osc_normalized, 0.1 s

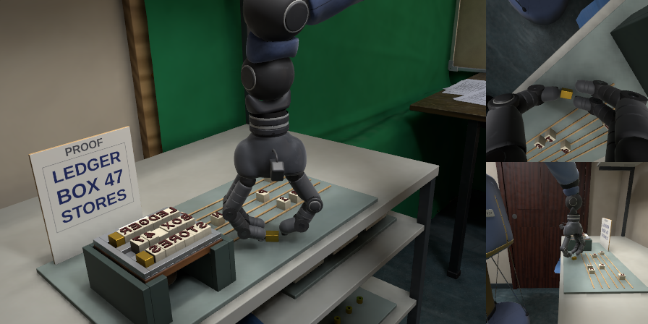R 634 -120 29, 0 0 -100, 60 80 0, 22, tips 0 -23 159, 15 22 160, -15 22 160. Base. Camera 125 316 421, 74 -56 -37, -62 -79 -5

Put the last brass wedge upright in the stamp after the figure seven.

[-0.001, 0.002, -0.014, 0.000, 0.000, 0.000, 0.70, 0.000, 0.000, 0.000, 0.000, 0.000, 0.000, 0.000, 0.000, 0.000, 0.000, 0.000, 0.000]
